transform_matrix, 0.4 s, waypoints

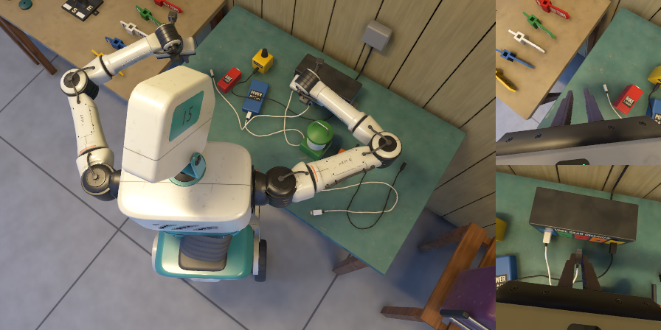R 463 -369 838, 28 -18 -94, -54 -84 0, 16. L 578 112 912, 34 6 -94, 16 -99 0, 26. Base. Camera -240 -192 2095, 33 4 -94, 4 -100 -3
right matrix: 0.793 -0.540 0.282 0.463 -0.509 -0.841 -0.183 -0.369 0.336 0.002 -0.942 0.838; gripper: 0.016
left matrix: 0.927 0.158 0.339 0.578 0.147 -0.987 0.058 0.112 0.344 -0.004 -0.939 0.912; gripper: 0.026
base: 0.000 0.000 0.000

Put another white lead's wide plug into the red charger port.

right matrix: 0.790 -0.543 0.284 0.464 -0.511 -0.840 -0.184 -0.370 0.338 0.000 -0.941 0.831; gripper: 0.000
